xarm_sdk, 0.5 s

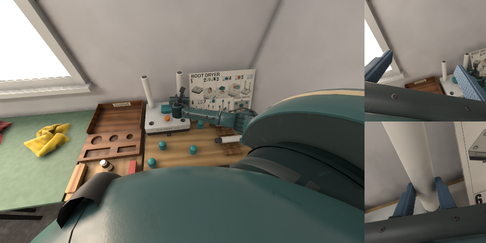R 623 -349 928, 79 -52 -33, -55 -83 1, 34. L 424 144 1418, 80 -57 -18, -59 -71 -38, 110. Base. Head -32 50. Camera 95 -40 1418, 54 -33 -77, -52 -85 0
right.set_servo_cartesian([623.3, -349.4, 927.8, 179.1, -70.9, -32.7])
right.set_gripper_position(266)
left.set_servo_cartesian([423.8, 144.3, 1418.1, -115.2, -65.1, -102.3])
left.set_gripper_position(850)
base.move(0.0, 0.0, 0.0)
head.move(-31.6, 50.4)

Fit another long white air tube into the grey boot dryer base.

right.set_servo_cartesian([622.9, -349.9, 915.7, 178.6, -70.8, -32.3])
right.set_gripper_position(196)
left.set_servo_cartesian([423.6, 144.3, 1418.1, -115.1, -65.1, -102.3])
